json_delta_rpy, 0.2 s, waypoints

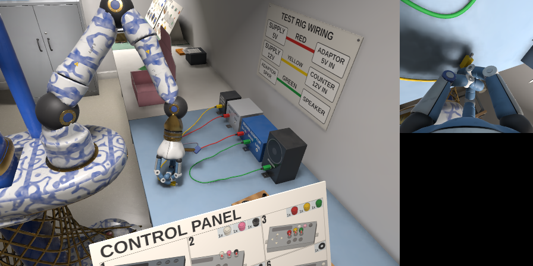R 344 -142 15, -21 -35 -91, -47 -78 41, 13, tips 0 24 112, -5 -7 129, 4 9 136. Base. Camera 230 -736 669, 28 75 -60, 95 -32 4

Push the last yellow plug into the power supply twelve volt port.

{"arm": {"position": {"x": 0.1, "y": 0.1, "z": 10.8}, "grip": 0.14, "thumb": {"thumb_x": 0.0, "thumb_y": -1.0, "thumb_z": 3.0}, "index": {"index_x": -9.0, "index_y": 4.0, "index_z": -5.0}, "middle": {"middle_x": 12.0, "middle_y": -8.0, "middle_z": -12.0}}, "base": {"forward": -0.1, "left": 0.0, "turn_left": 0.0}}
